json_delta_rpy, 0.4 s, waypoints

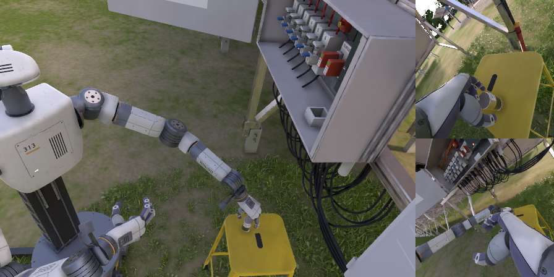R 489 34 1062, -68 68 -26, 71 71 0, 63, tips 15 8 125, 24 86 126, 6 85 125, -10 40 66, -21 39 60. L 729 427 712, -1 9 -100, -100 -4 0, 41, tips 15 -8 124, 15 -86 125, 6 -43 73, -10 -41 62, -22 -40 56. Base. Camera 914 -274 1796, -39 63 -67, 81 58 8

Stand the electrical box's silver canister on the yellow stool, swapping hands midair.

{"right": {"position": {"x": 0.0, "y": 0.0, "z": 0.2}, "rotation": {"roll": 0.2, "pitch": 0.1, "yaw": -0.2}, "grip": 0.66, "thumb": {"thumb_x": -0.1, "thumb_y": 0.1, "thumb_z": 0.0}, "index": {"index_x": -0.1, "index_y": 0.5, "index_z": -0.1}, "middle": {"middle_x": -0.1, "middle_y": 0.8, "middle_z": 0.0}, "ring": {"ring_x": 0.0, "ring_y": -0.1, "ring_z": -0.1}, "little": {"little_x": -0.5, "little_y": 0.1, "little_z": -1.2}}, "left": {"position": {"x": -22.5, "y": -6.7, "z": 32.7}, "thumb": {"thumb_x": 0.0, "thumb_y": -0.2, "thumb_z": 0.0}, "index": {"index_x": 0.1, "index_y": -0.3, "index_z": -0.1}, "middle": {"middle_x": 0.0, "middle_y": -0.1, "middle_z": 0.6}, "ring": {"ring_x": 0.0, "ring_y": 0.2, "ring_z": 3.2}, "little": {"little_x": 0.1, "little_y": 0.3, "little_z": 2.9}}}
